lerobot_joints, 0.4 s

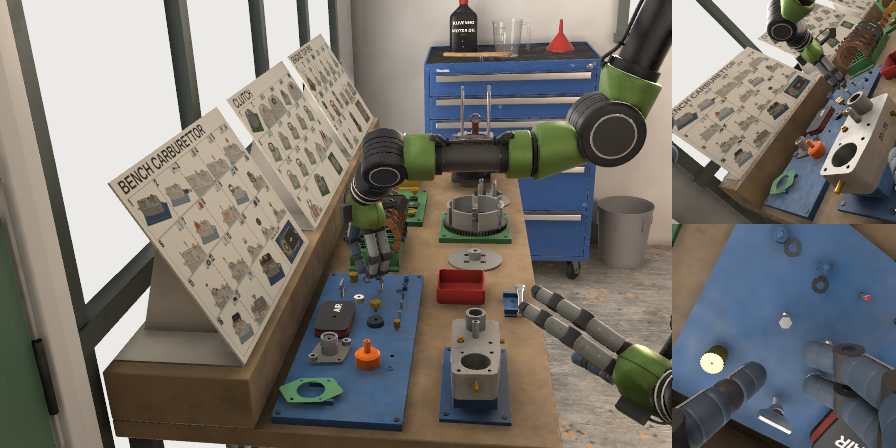R joints 4 15 76 -35 -70 -116, 589 -314 45, 0 0 -100, -47 88 0, 21, tips 0 -19 146, 12 19 147, -12 19 146. L joints 31 -19 101 59 -108 -63, 380 136 163, 56 -83 6, -51 -40 -76, 126, tips 0 75 145, 12 -74 147, -12 -74 147. Torso joints 776. Base. Camera 622 869 608, 1 -93 -37, -100 1 -6
{"right_j1.pos": 3.9, "right_j2.pos": 14.7, "right_j3.pos": 76.0, "right_j4.pos": -35.1, "right_j5.pos": -70.5, "right_j6.pos": -116.0, "right_grip.pos": 17, "right_thumb_x.pos": 0.0, "right_thumb_y.pos": -19.4, "right_thumb_z.pos": 145.6, "right_index_x.pos": 11.5, "right_index_y.pos": 18.9, "right_index_z.pos": 146.8, "right_middle_x.pos": -11.5, "right_middle_y.pos": 18.6, "right_middle_z.pos": 146.5, "left_j1.pos": 31.4, "left_j2.pos": -19.2, "left_j3.pos": 101.1, "left_j4.pos": 58.7, "left_j5.pos": -108.1, "left_j6.pos": -63.4, "left_grip.pos": 100, "left_thumb_x.pos": 0.0, "left_thumb_y.pos": 75.2, "left_thumb_z.pos": 145.4, "left_index_x.pos": 11.5, "left_index_y.pos": -74.1, "left_index_z.pos": 146.5, "left_middle_x.pos": -11.5, "left_middle_y.pos": -74.1, "left_middle_z.pos": 146.5, "t1.pos": 776.4, "forward.pos": 0.0, "left.pos": 0.0, "turn_left.pos": 0.0}

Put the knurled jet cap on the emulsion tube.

{"right_j1.pos": 7.5, "right_j2.pos": 19.9, "right_j3.pos": 69.1, "right_j4.pos": -36.2, "right_j5.pos": -70.7, "right_j6.pos": -112.8, "right_grip.pos": 20, "right_thumb_x.pos": 0.0, "right_thumb_y.pos": -21.4, "right_thumb_z.pos": 145.6, "right_index_x.pos": 11.5, "right_index_y.pos": 20.9, "right_index_z.pos": 146.8, "right_middle_x.pos": -11.5, "right_middle_y.pos": 20.6, "right_middle_z.pos": 146.5, "left_j1.pos": 31.3, "left_j2.pos": -19.2, "left_j3.pos": 101.1, "left_j4.pos": 58.7, "left_j5.pos": -108.0, "left_j6.pos": -63.3, "left_grip.pos": 100, "left_thumb_x.pos": 0.0, "left_thumb_y.pos": 75.2, "left_thumb_z.pos": 145.4, "left_index_x.pos": 11.5, "left_index_y.pos": -74.1, "left_index_z.pos": 146.5, "left_middle_x.pos": -11.5, "left_middle_y.pos": -74.1, "left_middle_z.pos": 146.5, "t1.pos": 776.4, "forward.pos": 0.1, "left.pos": 0.0, "turn_left.pos": 0.0}
